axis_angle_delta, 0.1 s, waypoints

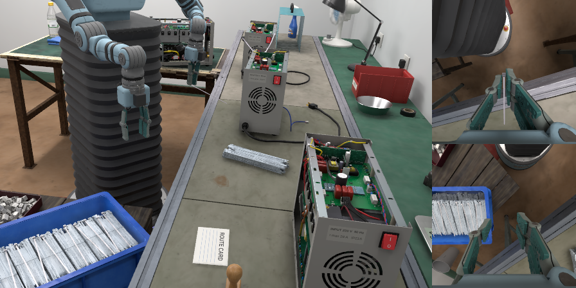R 509 -161 363, 0 0 -100, 0 100 0, 50. L 140 300 352, -5 -8 -100, -42 90 -5, 7. Camera 1561 -694 908, -70 57 -44, 61 79 5

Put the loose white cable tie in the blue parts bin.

right position: 0.1 0.0 -0.1; rotation: 0.37 -0.80 0.48 0.1
left position: 2.2 -3.1 0.6; rotation: -0.91 -0.33 -0.27 5.7; gripper: 0.0
